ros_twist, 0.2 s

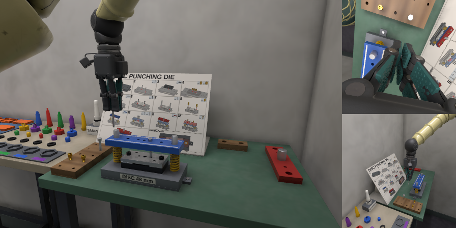R 631 -199 983, 0 1 -100, 98 -21 0, 4. Base. Camera 21 -428 1114, 97 8 -24, 8 -100 0

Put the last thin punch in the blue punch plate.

twist: {linear: {x: -0.133, y: -0.171, z: 0.063}, angular: {x: -0.02, y: 0.00, z: 0.00}}
gripper: {position: 0.000}
cmd_vel: {linear: {x: 0.000, y: 0.000}, angular: {z: 0.00}}
